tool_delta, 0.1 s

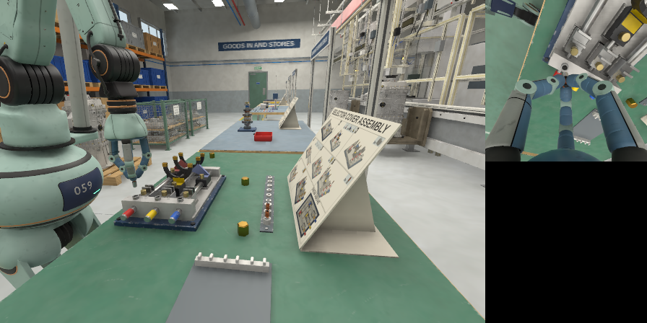R -275 191 530, 0 100 0, 99 0 -14, 4, tips 0 -10 146, 8 4 146, -10 5 146. Base. Camera 1120, 0 29 96, 100 2 0

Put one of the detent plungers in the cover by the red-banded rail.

R499498511500500500496t500509495i487493492m513493492 B500500500
